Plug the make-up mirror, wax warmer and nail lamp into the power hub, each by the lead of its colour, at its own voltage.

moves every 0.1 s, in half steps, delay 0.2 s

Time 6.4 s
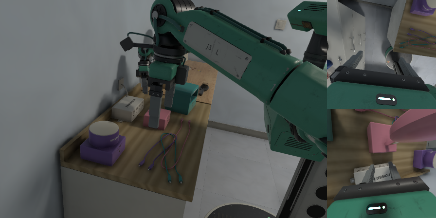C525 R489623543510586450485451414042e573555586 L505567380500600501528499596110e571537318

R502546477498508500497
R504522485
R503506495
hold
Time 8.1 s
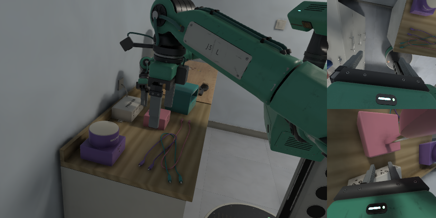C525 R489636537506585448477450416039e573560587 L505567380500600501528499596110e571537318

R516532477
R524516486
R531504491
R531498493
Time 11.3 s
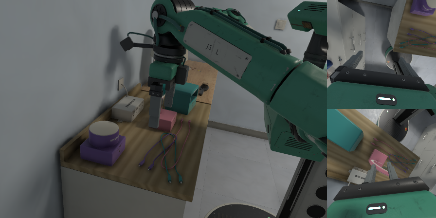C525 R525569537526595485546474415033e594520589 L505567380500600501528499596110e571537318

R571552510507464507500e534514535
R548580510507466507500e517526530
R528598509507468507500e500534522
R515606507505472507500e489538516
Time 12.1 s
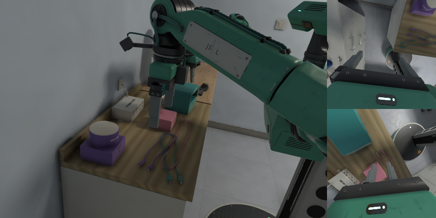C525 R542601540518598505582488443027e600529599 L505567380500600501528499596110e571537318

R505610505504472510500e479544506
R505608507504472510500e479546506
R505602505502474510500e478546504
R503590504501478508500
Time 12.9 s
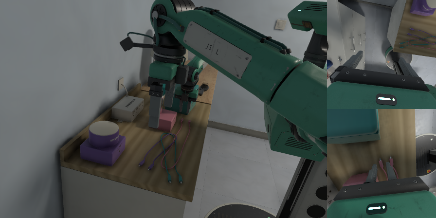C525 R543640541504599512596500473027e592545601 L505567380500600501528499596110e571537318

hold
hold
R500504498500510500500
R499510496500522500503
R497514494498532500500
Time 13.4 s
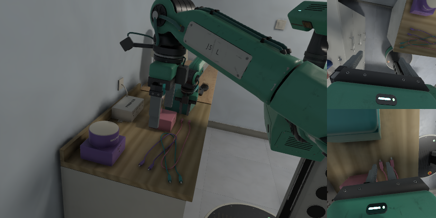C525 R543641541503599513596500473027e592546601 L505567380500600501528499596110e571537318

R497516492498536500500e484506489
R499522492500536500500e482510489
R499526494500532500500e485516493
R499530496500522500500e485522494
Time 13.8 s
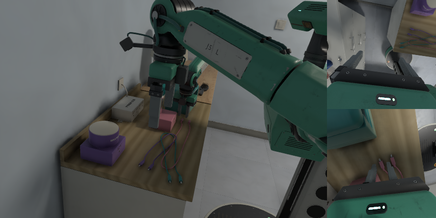C525 R542645540506599511587500451030e589548599 L505567380500600500528499596110e571537318

R500530500e487516494
R502520500
hold
hold
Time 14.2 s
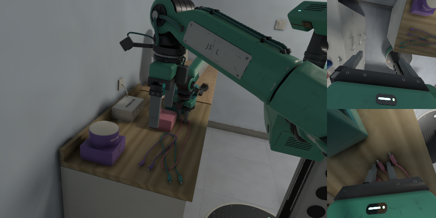C525 R541651539508599510580500440030e587551598 L505567380500600500528499596110e571537318

R502502502500500500470
hold
hold
hold
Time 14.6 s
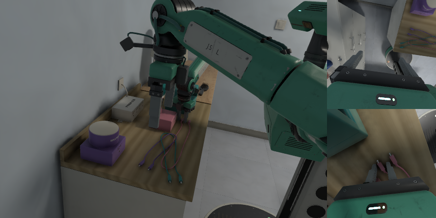C525 R541651539508599510580500440011e587551598 L505567380500600501528499596110e571537318

hold
hold
R502482502500498500500
R500460502498496502500
R495434509499486506500
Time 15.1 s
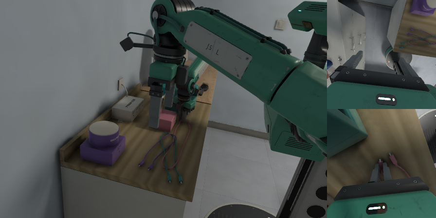C525 R541651539508599510580500440011e587550598 L505567380500600501528499596110e571537318

R494418513499476508500
R491412518498468511500
R487414520498466511500e546464519
R485416521498464511500e546468519
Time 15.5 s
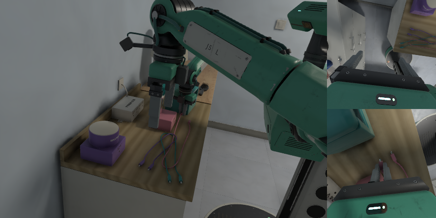C525 R540637541502599510587503451011e595544602 L505567380500600501528499596110e571537318

R487416518496464511500e546476519
R488420514496464511500e544482519
R487424508496464511500e537486514
R485430496496462511500e525484506
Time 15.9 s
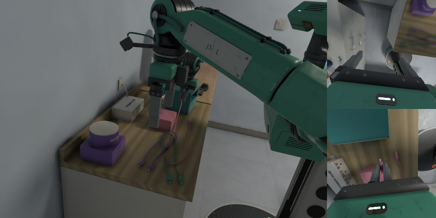C525 R537619544492599507596510475011e605538606 L505567380500600501528499596110e571537318

R483438483498462511500e510486498
R481448461500464512500
R479460439502466512500
R478476417504470513500
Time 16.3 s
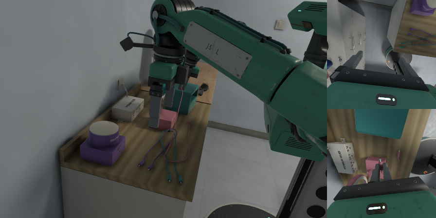C525 R534607544484599502599516498011e608535607 L505567380500600500528500596110e571537318

R475490401506472513500e432476449
R478500394506474513500e427474439
R477502392507476515500e426478434
R479504392505476515500e429484431
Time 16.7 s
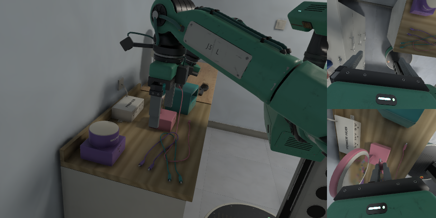C525 R528601524474597500594525524011e595529596 L505567380500600500528500596110e571537318

R477504392505476515500
R476502393505476515500
R472502395504478513500
R453498413504480510500e444500424
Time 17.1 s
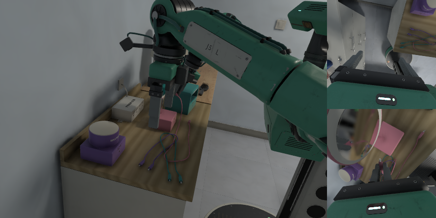C525 R523602501464593499585533540011e581526581 L505567380500600500528499596110e571537318

R430494437505482503500
R411490479508486497500
R403486515509492492500
R400484533508496488500
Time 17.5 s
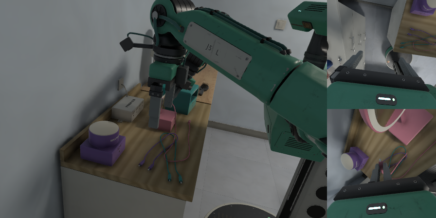C525 R511602485460592497577535553011e570528567 L505567379500600501528499596110e571537318

R401484535510498488500
R400484533510498488500
R401484535510496490500e466524445
R409484548509492492500
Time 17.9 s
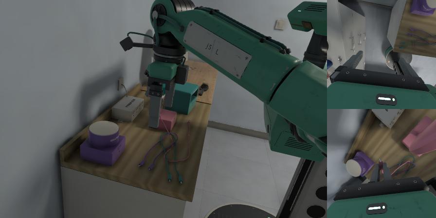C525 R490600490469595503578524558011e564533560 L505567380500600500528500596110e571537318

R425486561504490497500
R468492576493484505500
R511498589484478513500
R542502592476474516500
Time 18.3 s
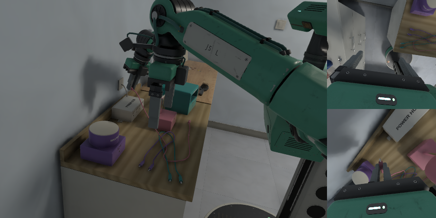C525 R472597500474596504575518564011e561538558 L505567379500600501528499596110e571537318

R555504586474474517500
R558504579474474515500e582540624
R558506577474474515500e584550611
R556514578474472513500e586558599
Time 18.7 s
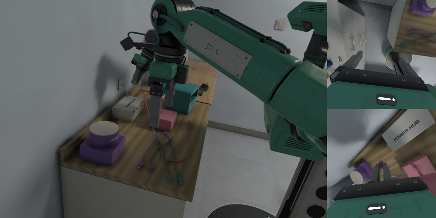C525 R480598519463591483559537572011e577544587 L505567380500600500528499596110e571537318

R553526574473472511500e581568583
R546548567475472508500e566580564
R538568554479472508500
R524590536485474507500
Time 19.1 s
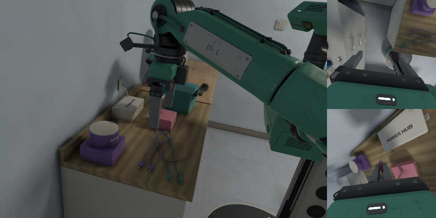C525 R491602534461583459541555573011e594558605 L505567380500600501528499596110e571537318

R512602520489478504500
R503606508492482503500
R498606500494484503500e488560490
R494596489496488503500
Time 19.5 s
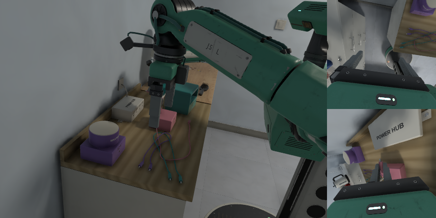C525 R495621541467576444526564572011e598574609 L505567380500600501528499596110e571537318

R493582481498492500500
R492560475
R492540475500498500500
R495520485
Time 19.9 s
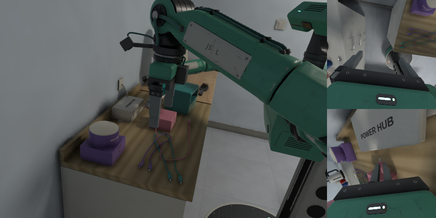C525 R493640539471574439520567572011e594584605 L505567380500600500528499596110e571537318

hold
hold
hold
R495494495
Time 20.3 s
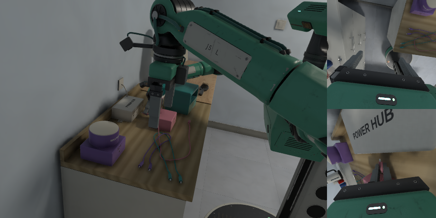C525 R492645536471574439519567572011e593585604 L505567380500600500528499596110e571537318

R486494492
R485494494
R486496500
R487498504
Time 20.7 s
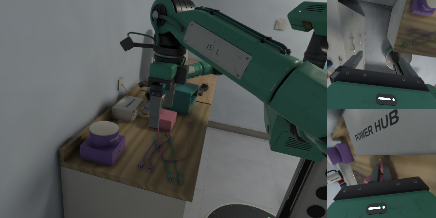C525 R489644535472574439519567572011e591585602 L505567380500600501528499596110e571537318

R489498504
R489498504
R489498504
hold
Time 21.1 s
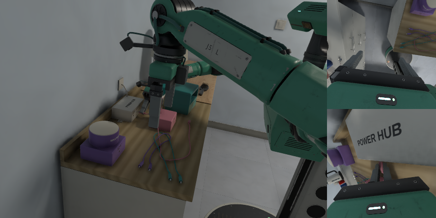C525 R486644536471574439519567572011e589586601 L505567380500600500528499596110e571537318

hold
hold
R493498505
R485496507
R479496510
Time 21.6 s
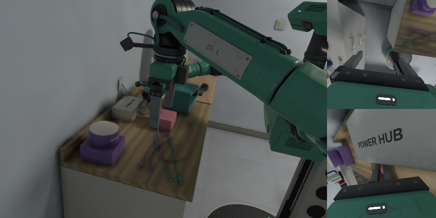C525 R486644535472574439519567572011e588586600 L505567380500600501528499596110e571537318

R479496510
R483496509
hold
hold
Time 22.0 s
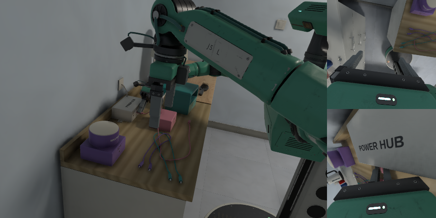C525 R484644536473574438519567572011e586587598 L506567380500600501528499596110e571537318

R493496507
R501496506
R505496503
R507496503e503494504
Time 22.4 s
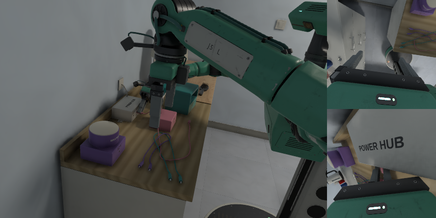C525 R484644536473574438519567572011e586587599 L505567380500600501528499596110e571537318

R507496503e498494500
R507496503500500500500e500496500
hold
hold
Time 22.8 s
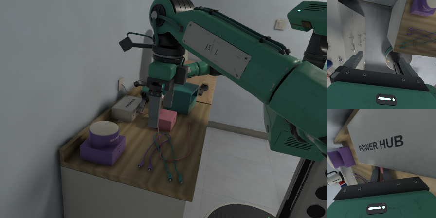C525 R484644536472574439519567572011e587586599 L505567379500600501528499596110e571537318

R507496503500500500516
hold
hold
hold
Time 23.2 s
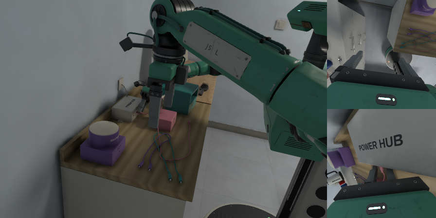C525 R485644536471574439519567572027e587585600 L505567380500600501528499596110e571537318

R505490505
R515474516
R521448527502504500500
R519422529504510499500
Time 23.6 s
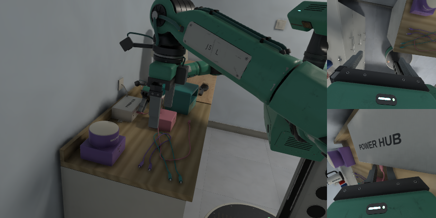C525 R486642537472574439519567572027e589584601 L505567380500600501528499596110e571537318

R513402526506516499500
R506392521508520499500e515428516
R501388518510522498500
R499386516510524498500
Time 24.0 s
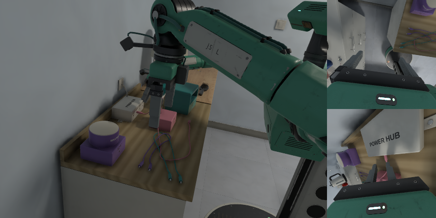C525 R488626543467576444526564572027e593577605 L505567380500600500528499596110e571537318

R501386518510524496500
R503386518510524496500
R503386518510522496500e505428491
R503388518510522496500
